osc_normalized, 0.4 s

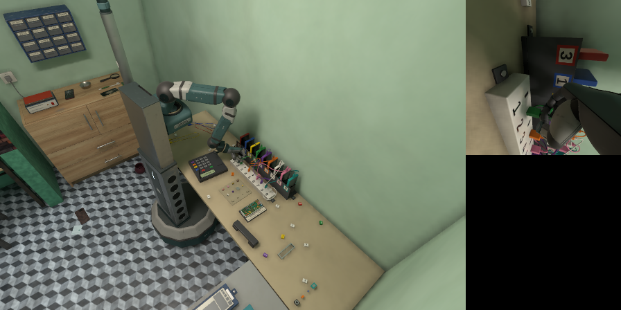R 308 -349 59, -5 -78 -62, 99 -13 8, 0, tips 17 44 104, 19 52 106, 6 44 71. Base. Camera -488 -1052 1249, 49 49 -73, 72 -70 1

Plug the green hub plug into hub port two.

[-0.003, 0.005, -0.009, -0.029, 0.005, 0.023, 0.99, 0.000, 0.000, 0.000, 0.000, 0.000, 0.000, 0.001, 0.001, -0.022, 0.000, 0.000, 0.000]
